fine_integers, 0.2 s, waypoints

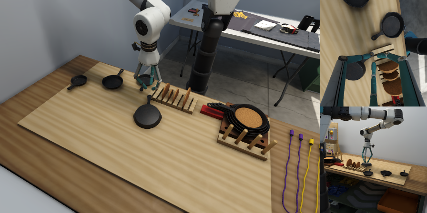R 295 -418 100, -9 4 -99, -12 99 5, 25, tips 0 -19 200, 17 10 199, -16 9 200. Base. Camera 874 -516 596, -66 18 -73, 20 98 6
29544,-41768,9957,1849,-30437,-746,2482,0,-1886,19969,1651,962,19948,-1588,943,19955,0,0,0

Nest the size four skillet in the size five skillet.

29863,-41857,9627,579,-31115,-1365,2536,0,-1909,19975,1677,990,19958,-1615,971,19965,-1,2,0
